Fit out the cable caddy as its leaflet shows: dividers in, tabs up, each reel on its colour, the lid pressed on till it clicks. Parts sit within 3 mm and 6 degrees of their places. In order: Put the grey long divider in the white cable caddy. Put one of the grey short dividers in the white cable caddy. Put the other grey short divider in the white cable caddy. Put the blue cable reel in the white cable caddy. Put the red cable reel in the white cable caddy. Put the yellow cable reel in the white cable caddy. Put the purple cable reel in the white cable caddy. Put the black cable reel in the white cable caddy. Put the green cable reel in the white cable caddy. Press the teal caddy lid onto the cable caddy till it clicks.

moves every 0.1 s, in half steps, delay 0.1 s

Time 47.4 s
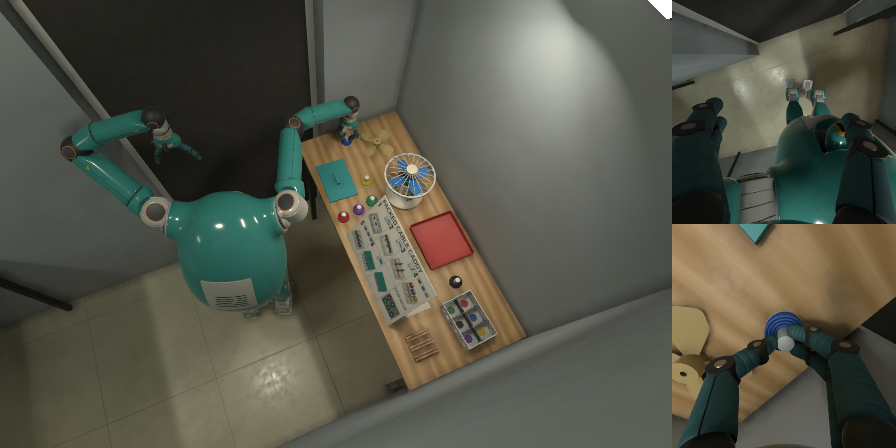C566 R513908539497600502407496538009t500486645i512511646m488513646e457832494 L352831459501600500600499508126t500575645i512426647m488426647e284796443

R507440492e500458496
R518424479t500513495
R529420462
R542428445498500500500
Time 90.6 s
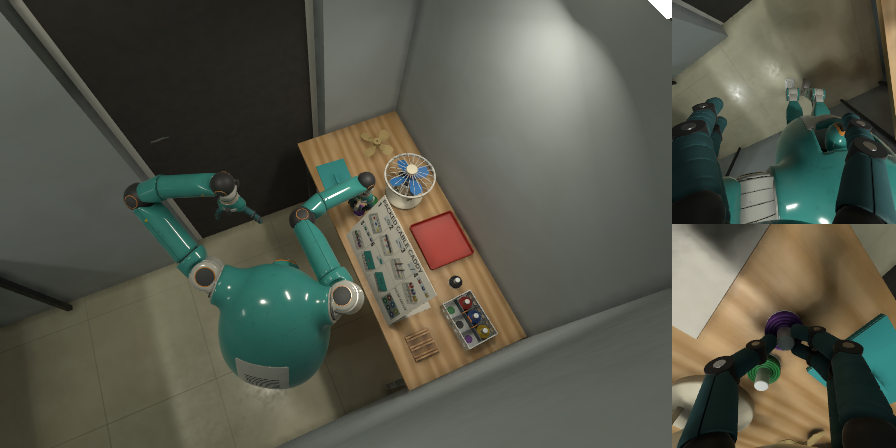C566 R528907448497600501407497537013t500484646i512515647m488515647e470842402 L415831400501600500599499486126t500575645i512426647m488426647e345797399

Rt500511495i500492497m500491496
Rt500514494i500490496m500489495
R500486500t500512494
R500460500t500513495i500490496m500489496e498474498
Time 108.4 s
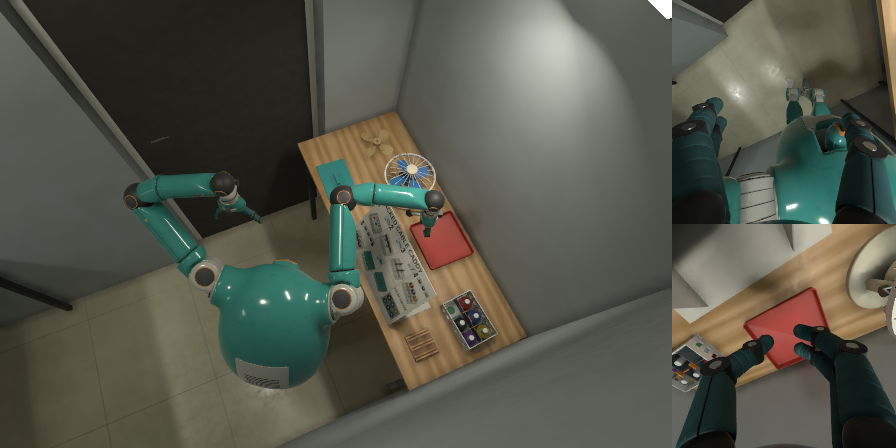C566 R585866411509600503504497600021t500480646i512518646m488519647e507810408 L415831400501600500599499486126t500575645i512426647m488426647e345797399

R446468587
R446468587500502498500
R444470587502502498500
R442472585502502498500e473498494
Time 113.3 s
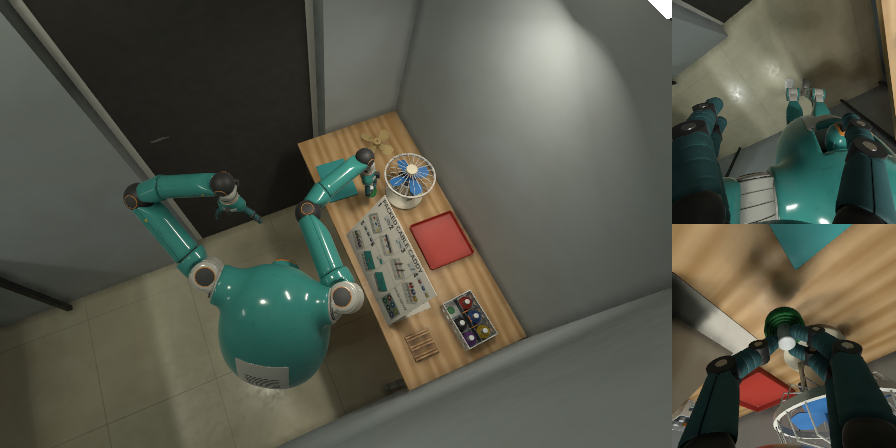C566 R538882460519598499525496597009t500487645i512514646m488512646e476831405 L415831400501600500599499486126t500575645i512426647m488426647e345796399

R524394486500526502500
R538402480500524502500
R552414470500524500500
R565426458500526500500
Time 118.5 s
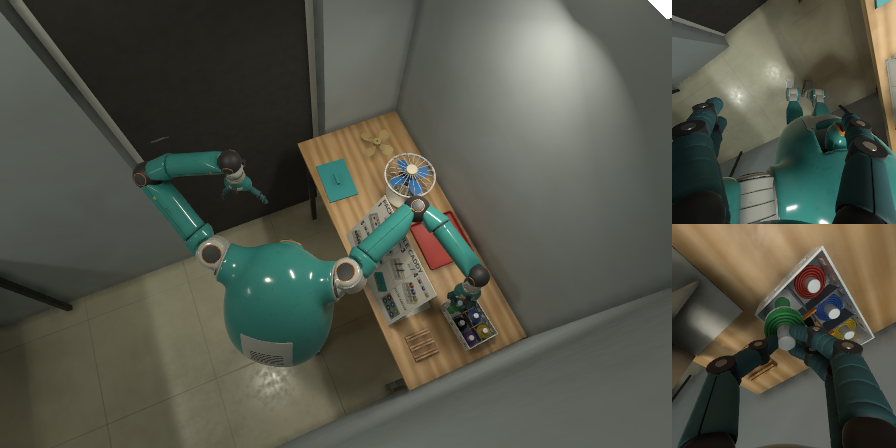C566 R617887340500599485597497477009t500487645i512514646m488512646e569821406 L418831419501600500599499485126t500575645i512426647m488426647e348797419

R500518498
R500510498
hold
hold
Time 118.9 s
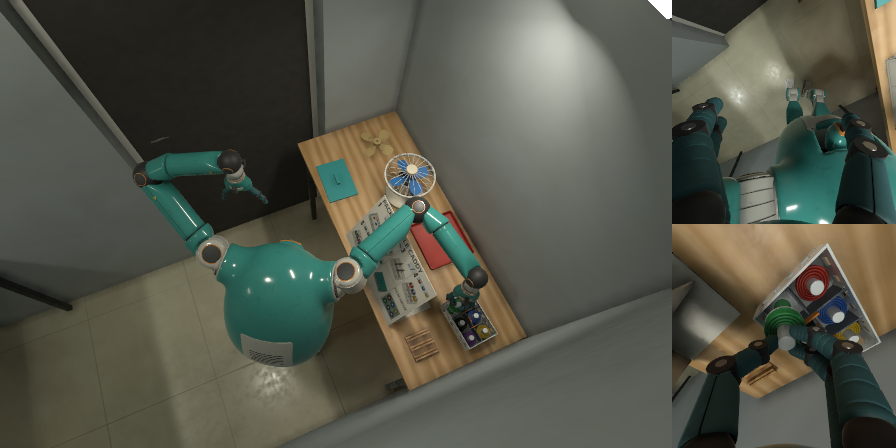C566 R617890340500599485597497477009t500487645i512514646m488512646e570823406 L418831419501600500599499485126t500575645i512426647m488426647e348797419

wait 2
R498516500
R498532498
R500534498i500486494m500487495
R500532500
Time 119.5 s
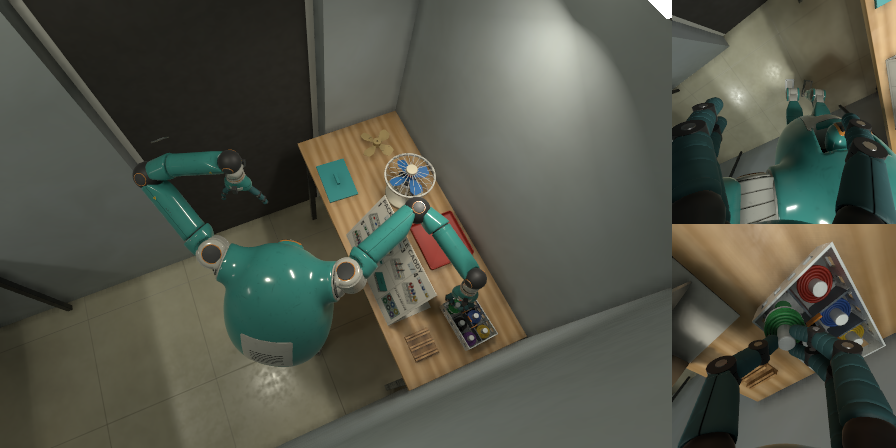C566 R617894340500599485597497477009t500487645i512514646m488512646e570824406 L418831419501600500599499485126t500575645i512426647m488426647e348797419

R500530500
R500530500
R500530500
R500532500
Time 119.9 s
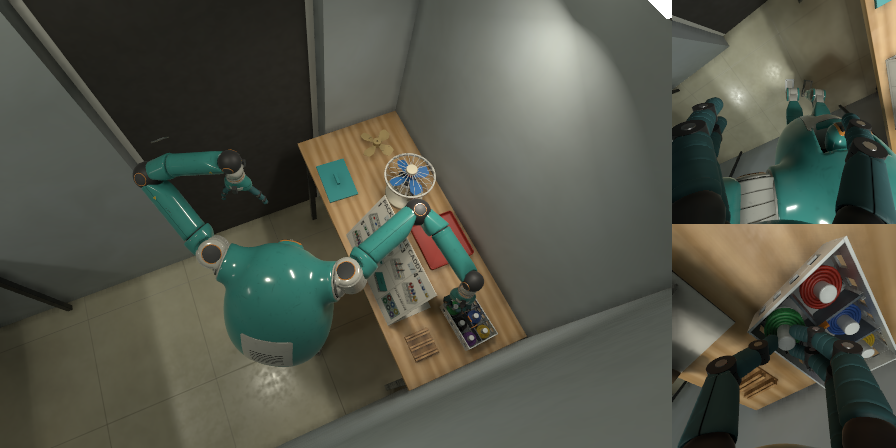C566 R617900340500599485597497477009t500487645i512514646m488512646e571827405 L418831419501600500599499485126t500575645i512426647m488426647e348797419

R500530500
R500524500
R498514500
hold
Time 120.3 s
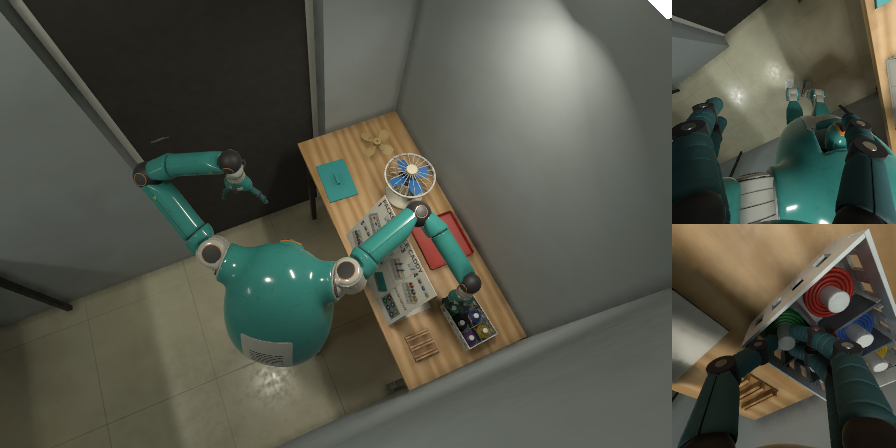C566 R617907340500599485597497477009t500487645i512514646m488512646e572830405 L418831419501600500599499485126t500575645i512426647m488426647e348797419

hold
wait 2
Rt500508497i500493497m500494497
Rt500499500i500499500m500499500
Rt500499500i500501500m500501500
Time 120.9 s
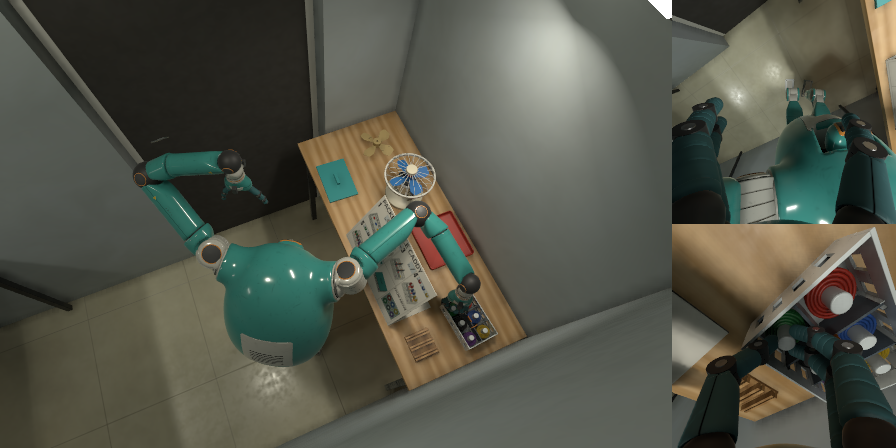C566 R617907340500599485597497477009t500487645i512514646m488512646e572830405 L418831419501600500599499485126t500575645i512426647m488426647e348797419

Rt500498500i500503500m500503500
R500502500t500497500i500504500m500504500
Rm500503500
Rt500497500
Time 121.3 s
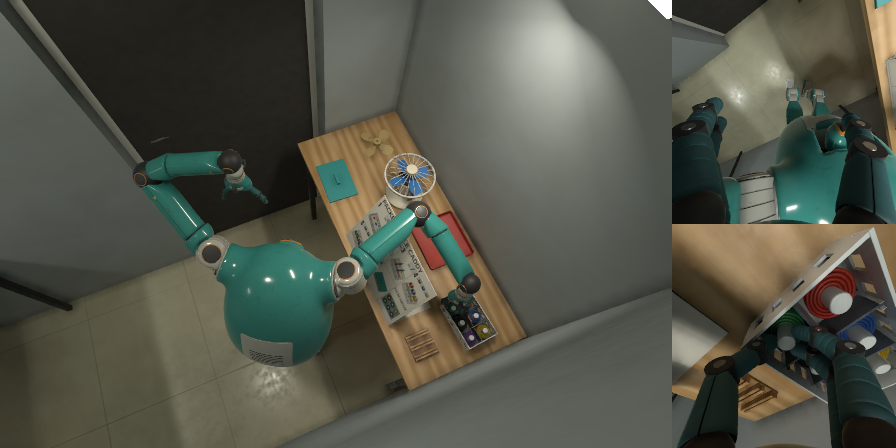C566 R617907340500599485597497477013t500485645i512517646m488514646e572830405 L418831419501600500599499485126t500575645i512426647m488426647e348797419

Rt500496500m500503500
R500486500
R500462500m500504501
R496438511500490498500i500499500m500503501
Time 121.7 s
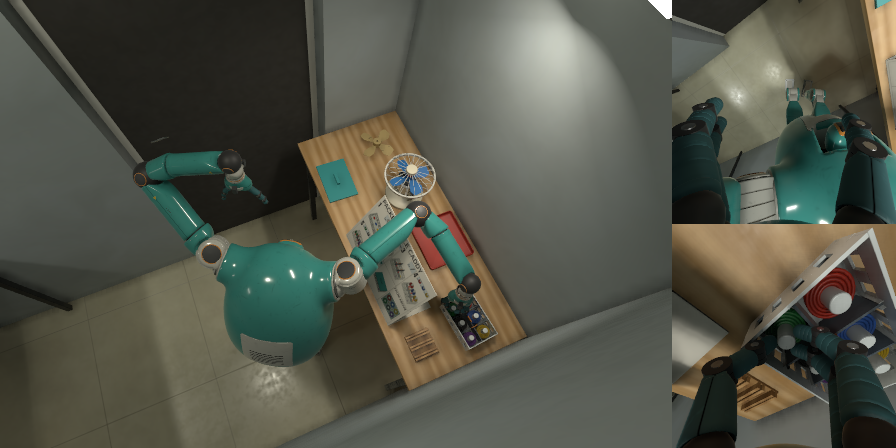C566 R617906340500599485597497477017t500483644i512518646m488516646e572830405 L418831419501600500599499485126t500575645i512426647m488426647e348797419

R487422532502472498500i500499500
R476424556502456500500t500500501i500500501m500501500
R467442578502448502500t500499501e428454547
R461456591502444502500e416460549
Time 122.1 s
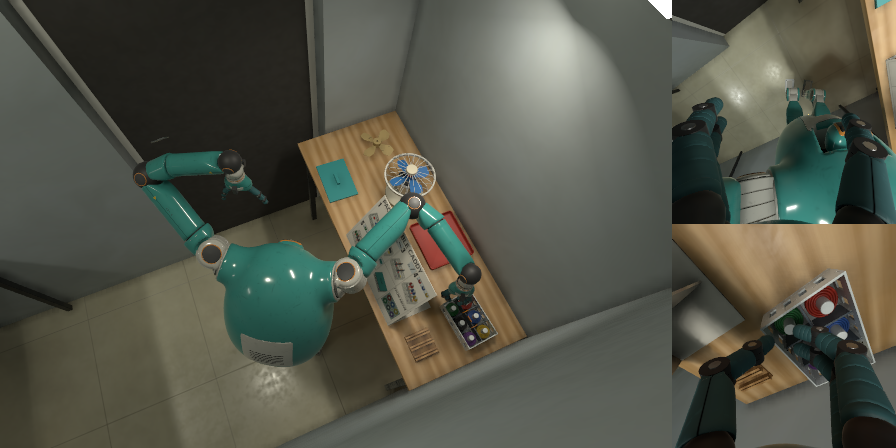C566 R614891346503599487600496496020t500481645i512518646m488518647e564822411 L418831419501600500599499485126t500575645i512426647m488426647e348797419

R460462595502442500500e408464546
R458466595500442500500e405466539
R456468594500442502500
R456466594503444504500
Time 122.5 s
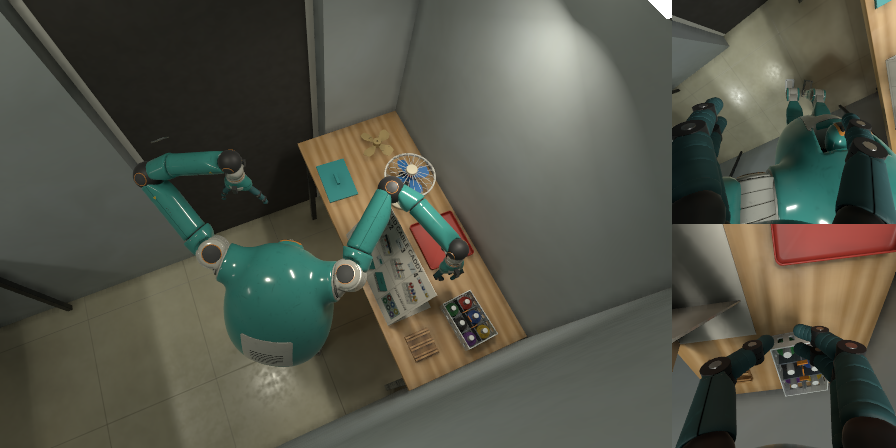C566 R606882367509599490592496539021t500480645i512518647m488518647e544813421 L418831419501600500599499485126t500575645i512426647m488426647e348797419

R455466592503444504500
R453464592502442502500
R451462590502444502500e411470501
R449462589503444504500e418468494
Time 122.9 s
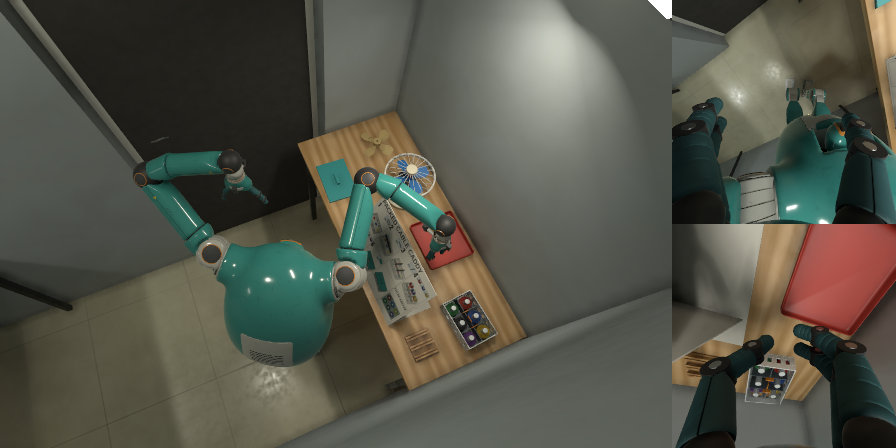C566 R596875388510599496567496574021t500480645i512518647m488518647e524808425 L418831419501600500599499485126t500575645i512426647m488426647e348797419

R447462589501444504500e422470490
R445464587500444502500
R442466586502444502500
R440472586501442504500
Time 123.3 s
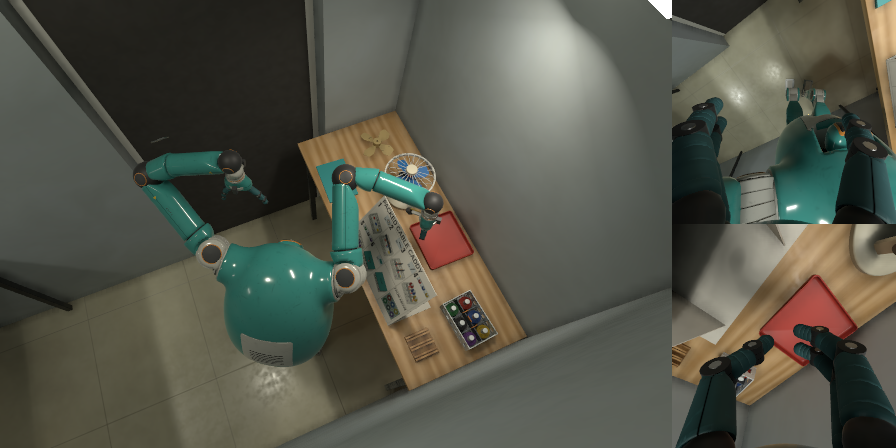C566 R584866407510600501530496595021t500480645i512518647m488518647e506802423 L418831419501600500599499485126t500575645i512426647m488426647e348797419

R438476586501442504500
R436482587501444504500e445490482
R432490587501444504500e451494483
R432498583500444502500e453504487
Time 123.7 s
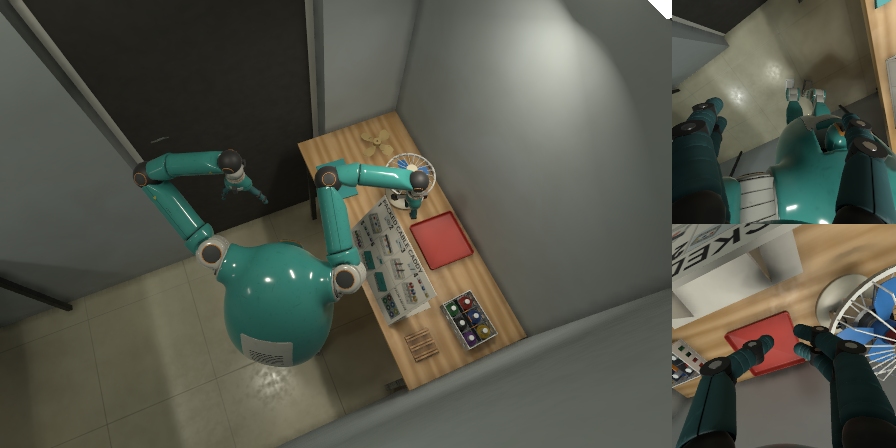C566 R571861427506600504487497599021t500480645i512518647m488518647e492800420 L418831419501600500599499485126t500575645i512426647m488426647e348797419

R430506582500444502500e460506488
R427512580501444504500
R427520578501444504500
R426528574500444502500
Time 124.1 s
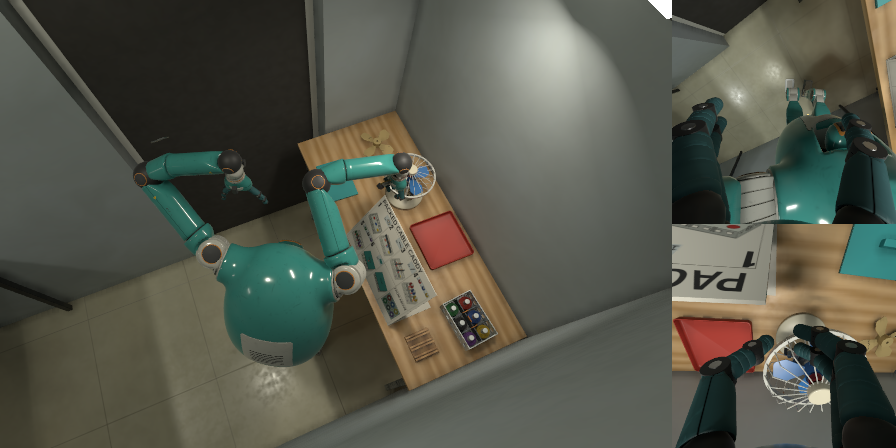C566 R555862445502600506446497584021t500480645i512518647m488518647e483801417 L418832419501600500599499485126t500575645i512426647m488426647e348797419

R426538570498446502500
R425544566498446502500e478522499
R426552560500444502500
R426556558500444502500
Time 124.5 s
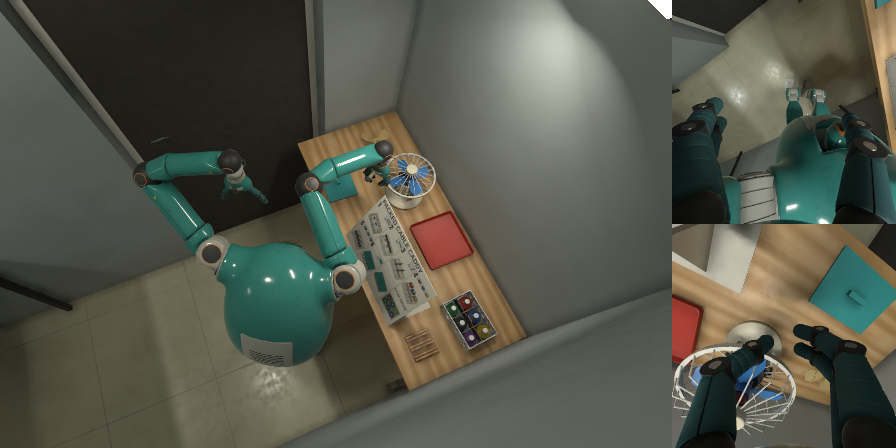C566 R539869461499600504416497555021t500480645i512518647m488518647e477807417 L418831419501600500599499485126t500575645i512426647m488426647e348797419

R426560556498446502500
R425560554498446502500
R425562552498444500500
R427560552500444500500
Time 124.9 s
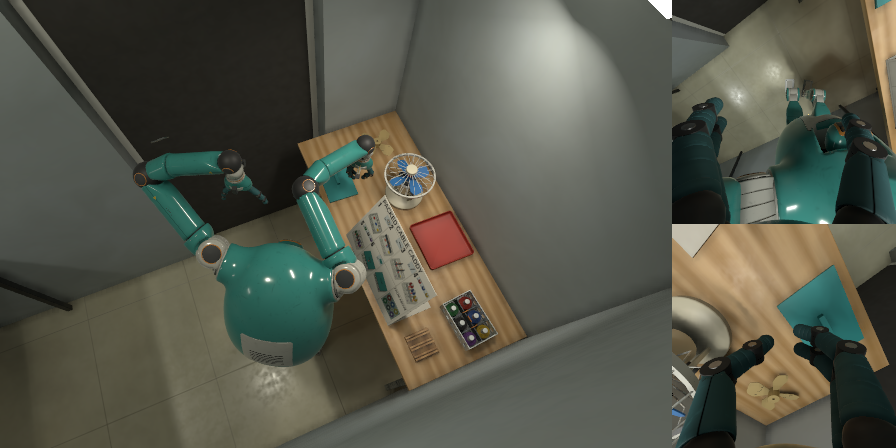C566 R522882473496600502401496516021t500480645i512518647m488518647e474814418 L418831419501600500599499485126t500575645i512426647m488426647e348797419

R427558554500446500500e503534510
R435552548500454502500
R449538538500464502500
R469522523500478500500
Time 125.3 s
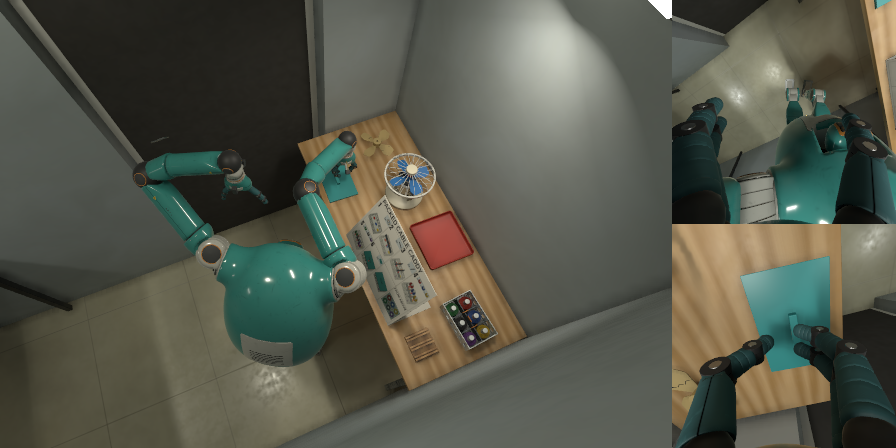C566 R507895485496600499403496476021t500480645i512518647m488518647e475823420 L418831419501600500599499485126t500575645i512426647m488426647e348796419

R487508510500490500500
hold
hold
hold
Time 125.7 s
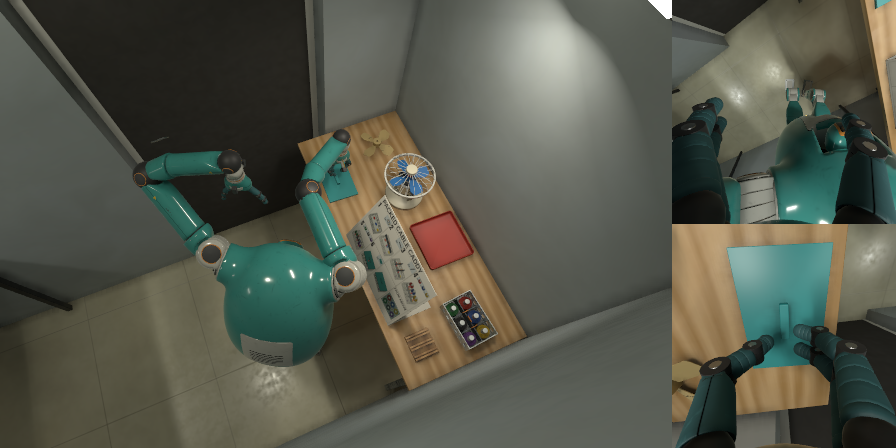C566 R503898488496600498406496465021t500480645i512518647m488518647e476825422 L418831419501600500599499485126t500575645i512426647m488426647e348796419

hold
R499520496t500498500i500503500m500503500
R499540492
R499550492m500502500
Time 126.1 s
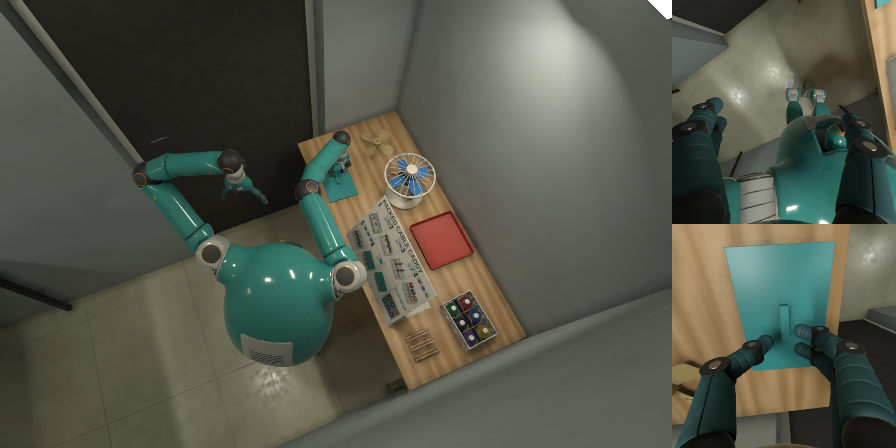C566 R503901487496600498406495466023t500479645i512519647m488520647e476826422 L418831419501600500599499485126t500575645i512426647m488426647e348796419

R502546498
R502540498
R500530498
R498516498
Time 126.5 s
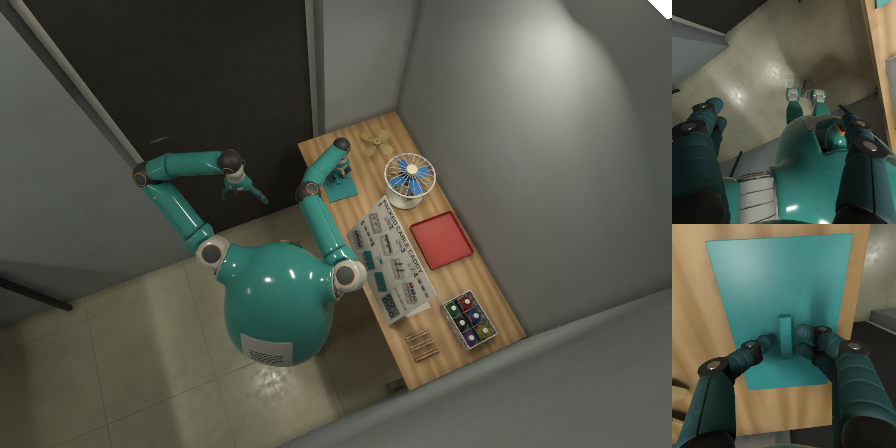C566 R503910487496600498406495466025t500478645i512521647m488521647e476831422 L418831419501600500599499485126t500575645i512426647m488426647e348797419

hold
R500500502
hold
hold
hold
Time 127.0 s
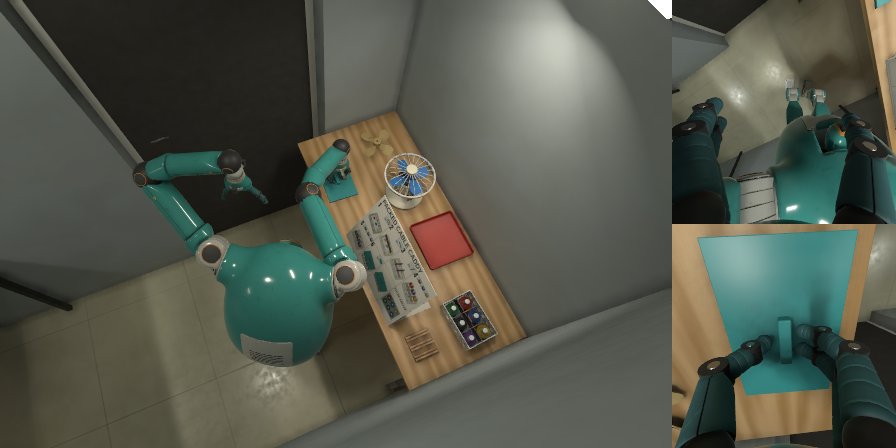C566 R503911487496600498406496466025t500478645i512521647m488521647e476832422 L418831419501600500599499485126t500575645i512426647m488426647e348796419

Rt500504500i500495500m500496500
Rt500505500i500494500m500495500
Rt500505500i500494500m500495500
Rt500505500i500494500m500495500
Rt500505500i500494500m500495500
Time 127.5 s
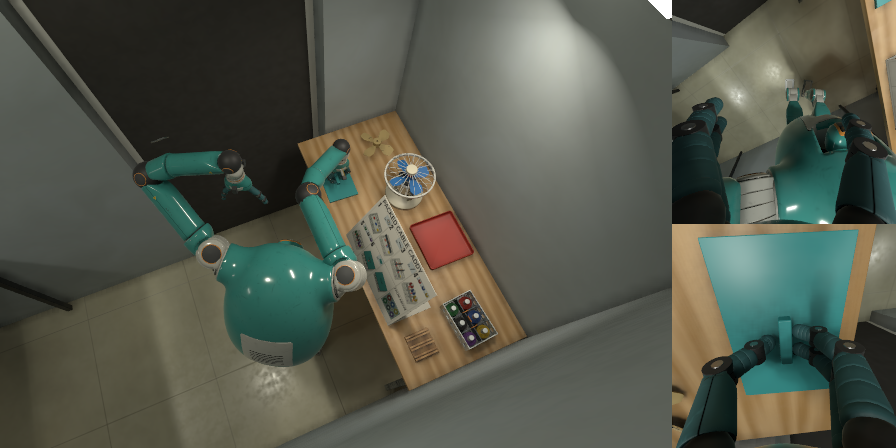C566 R503911487496600498406496466017t500483645i512516647m488517647e476832422 L418831419501600500599499485126t500575645i512426647m488426647e348796419

Rt500505500i500494499m500495500
Rt500501500i500498499m500499500
Rt500509496i500492496m500494497
Rt500516492i500486494m500488494
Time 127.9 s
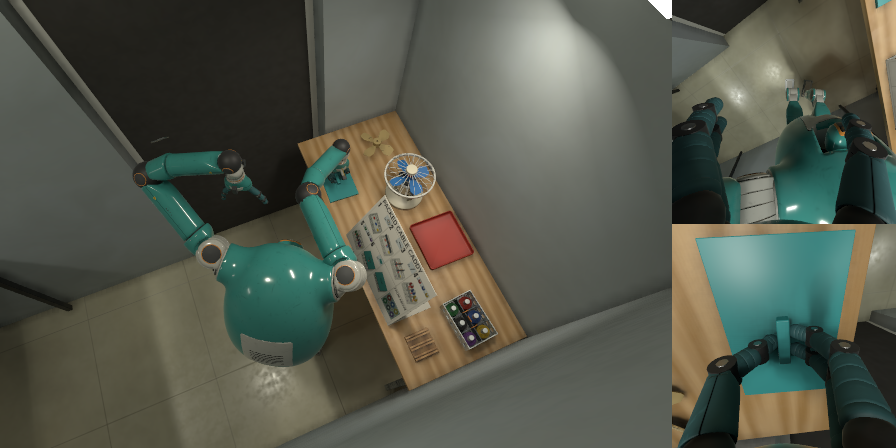C566 R503911487496600498406496466011t500485646i512513647m488514647e476832422 L418831419501600500599499485126t500575645i512426647m488426647e348796419

Rt500520490i500484493m500485493
R500494500t500520489i500483492m500485493
R500472500t500521489i500482492m500484493
R502444500
R508416497t500520490
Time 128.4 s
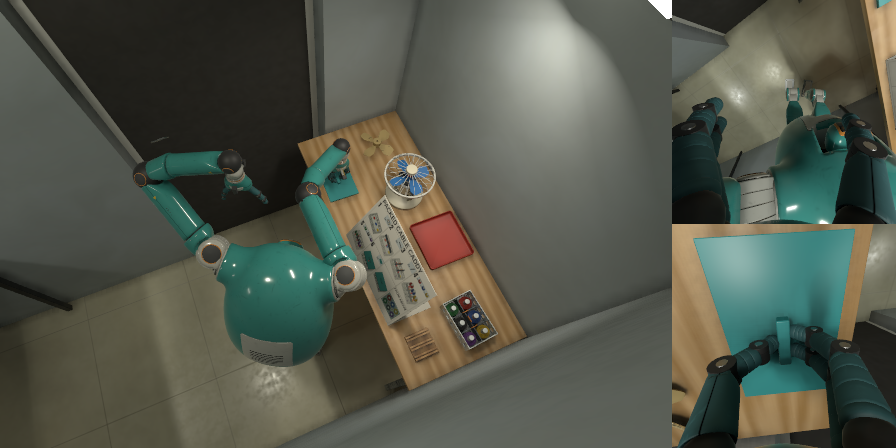C566 R503909487496600498406495466008t500487645i512512646m488513646e475831422 L418831419501600500599499485126t500575645i512426647m488426647e348797419

R513400494
R525396490
R536398486500498500500
R546402481
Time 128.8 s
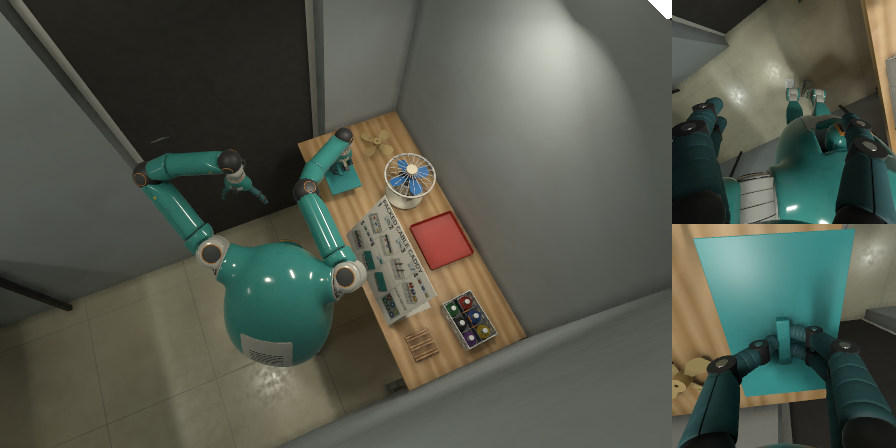C566 R506889485496600499406496466008t500487645i512512646m488513646e475821420 L418831419501600500599499485126t500575645i512426647m488426647e348796419

R551404478
R557408475
R560410471500498500500
R564416468
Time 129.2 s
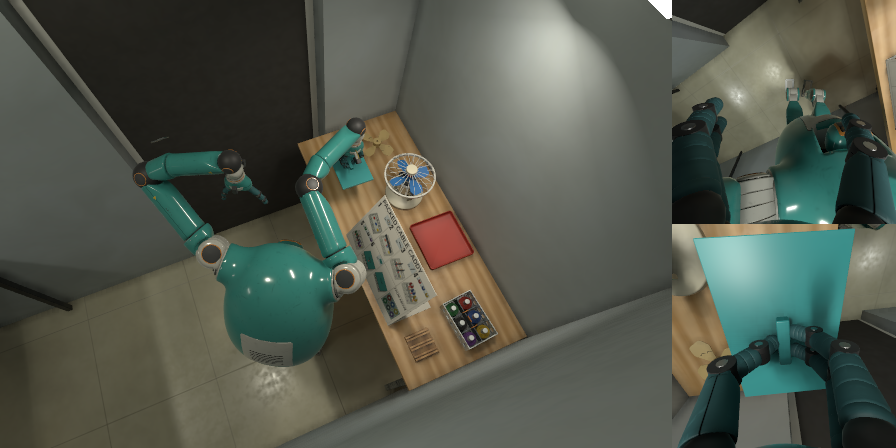C566 R517868480496600499406496465008t500487645i512512646m488513646e478810419 L418831419501600500599499485126t500575645i512426647m488426647e348797419

R566420466e533450491
R569424461498498500500e539448490
R572428457
R578436452500498498500
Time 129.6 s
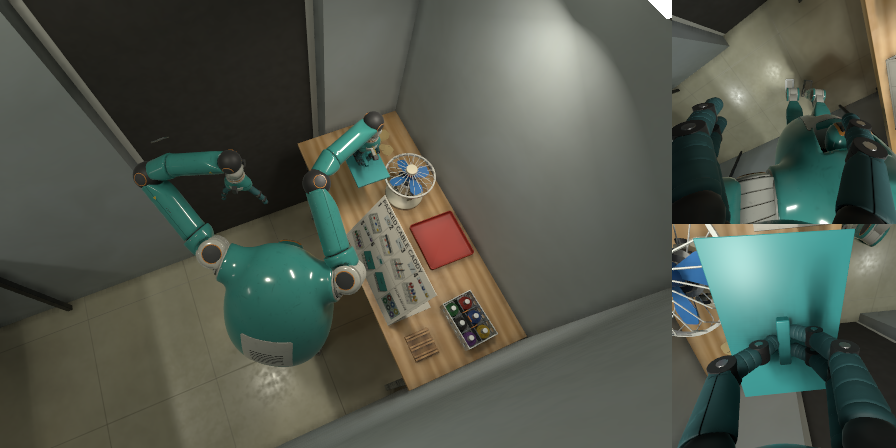C566 R531850473496600499407495464008t500487645i512512646m488513646e485799417 L418831419501600500599499485126t500575645i512426647m488426647e348797419

R579448447
R578458440500498500500
R579468433
R580484427e534470487
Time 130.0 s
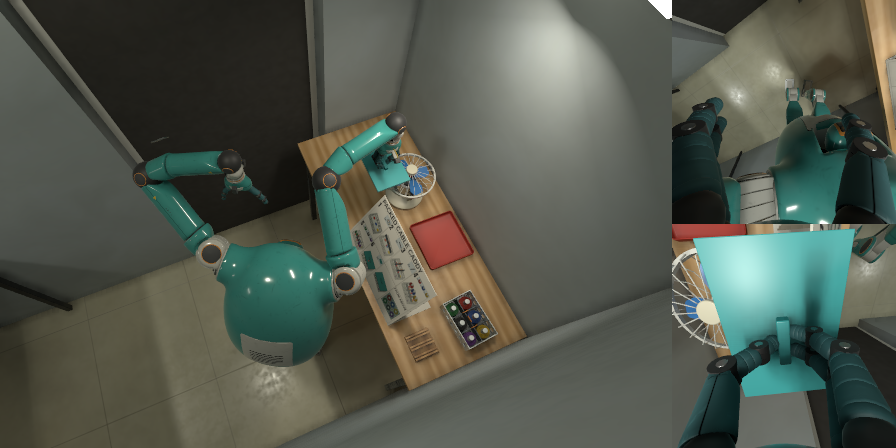C566 R548838461496600499407496462008t500487645i512512646m488513646e493791415 L418831419501600500599499485126t500575645i512426647m488426647e348797419

R580498425e534472487
R575510424500498498500
R573516422
R571528420
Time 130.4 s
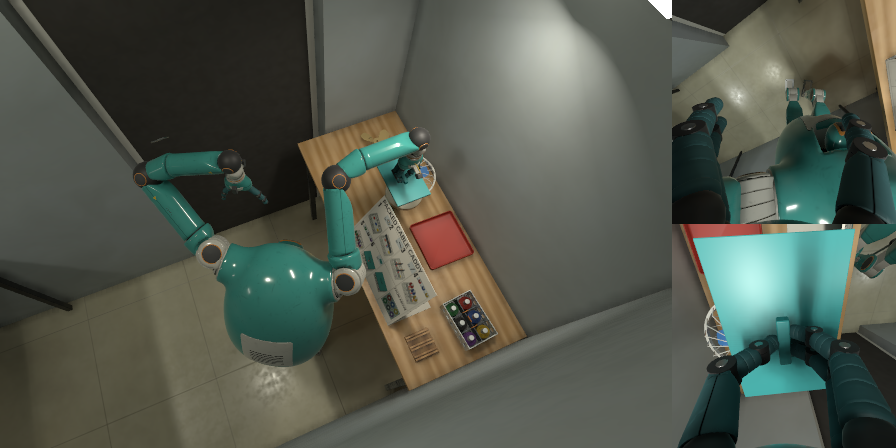C566 R565837444496600499408496462008t500487645i512512646m488513646e501785412 L418831419501600500599499485126t500575645i512426647m488426647e348797419

R571532420
R569536423498498500500
R567538423e553490492
R565540421500498498500
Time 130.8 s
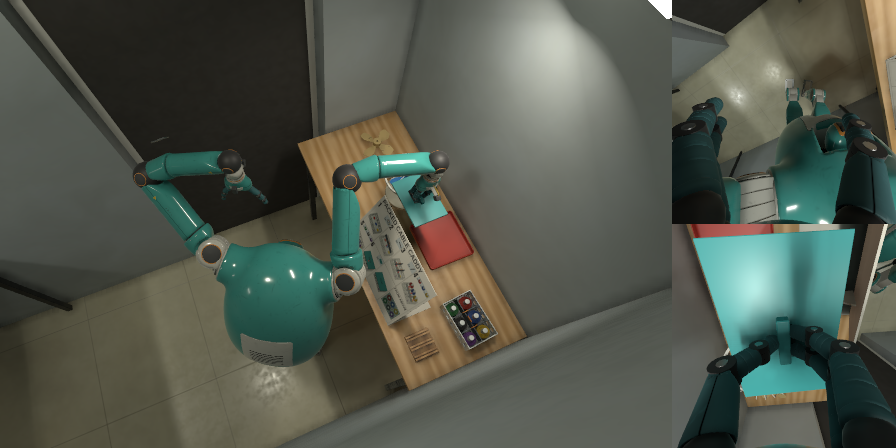C566 R581844426495600498408495461008t500487645i512512646m488513646e510783411 L418831419501600500599499485126t500575645i512426647m488426647e348797419

R563542424
R565544421
R565544421
R563544424500498500500
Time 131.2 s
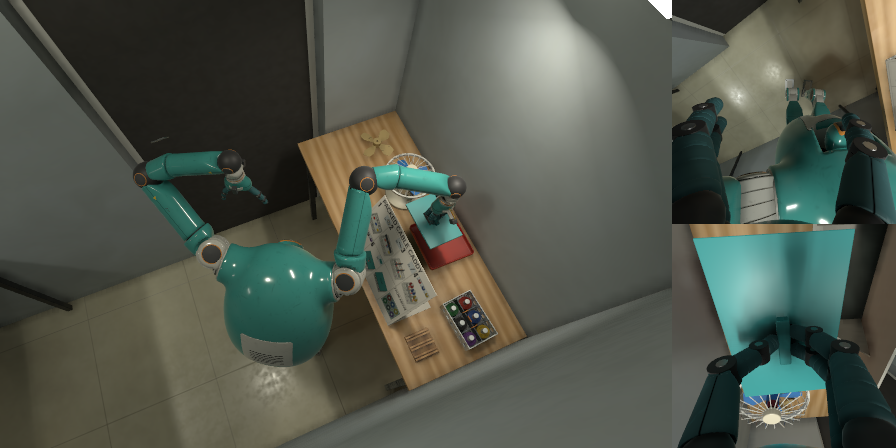C566 R595853409496600499409496460008t500487645i512512646m488513646e524782409 L418831419501600500599499485126t500575645i512426647m488426647e348797419

R563546422
R563546422500498498500e577506474
R563544424e576510470
R563544424e578516466
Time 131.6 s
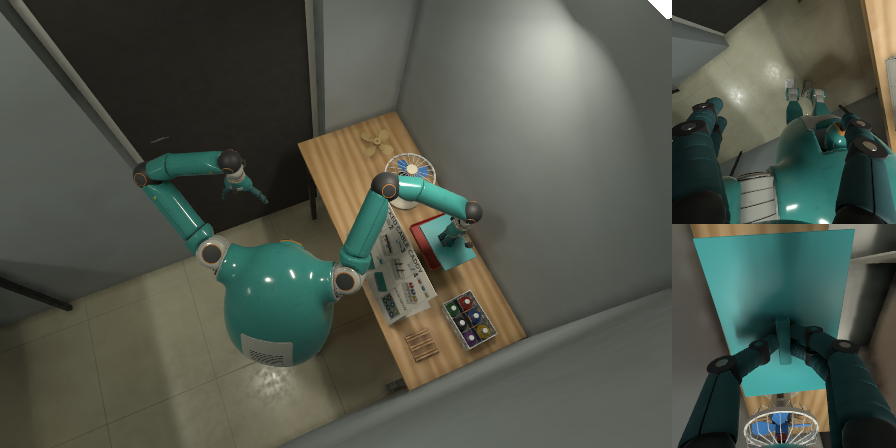C566 R609864392496600499409495458008t500487645i512512646m488513646e541783404 L418831419501600500599499485126t500575645i512426647m488426647e348797419

R563546422e579524464
R565542421500498498500e579526458
R563542422e576528452
R563542422
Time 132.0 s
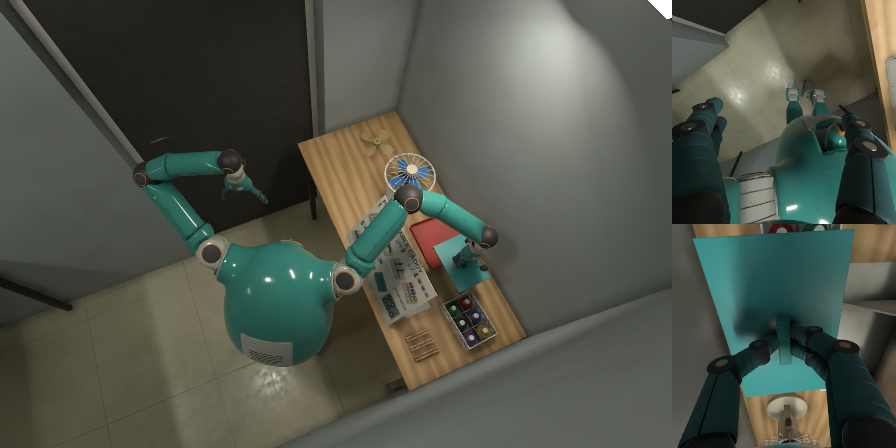C566 R623874374496600498410495458008t500487645i512512646m488513646e558788396 L418831419501600500599499485126t500575645i512426647m488426647e348797419

R563542422500498500500
R563542422
R563542420
R563542422500498498500
